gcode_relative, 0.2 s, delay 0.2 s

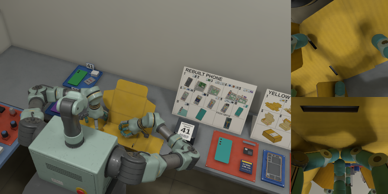R 465 3 816, 0 71 -70, -87 34 35, 6, tips 0 -9 143, 7 6 144, -13 7 146. L 433 151 835, 0 0 -100, -1 100 0, 103, tips 0 59 147, 51 -29 147, -53 -29 146. Base. Camera -510 -423 2151, 68 21 -71, 35 -93 6

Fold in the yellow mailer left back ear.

T1 G91 G1 X0.0 Y0.0 Z0.0 A0.0 B0.0 C0.0 S14.1
T2 G91 G1 X-0.5 Y-14.4 Z-4.2 A0.0 B0.0 C0.0 S118.0
T2 M100 (thumb) 0.0 2.5 0.0
T2 M100 (index) 3.8 -2.9 -0.8
T2 M100 (middle) -1.7 -1.6 0.1
